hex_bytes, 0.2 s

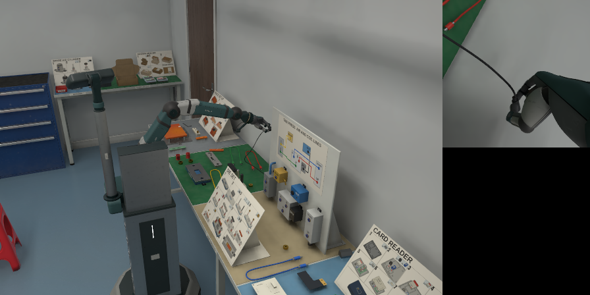R 280 876 2011, 79 50 -37, 41 2 91, 4, tips 18 34 106, 18 59 108, 6 46 62. Base. Camera 2063, 0 44 90, 100 0 0

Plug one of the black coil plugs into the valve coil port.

6488366777BE7867ACFFF8008008008008008008007FA811800800800
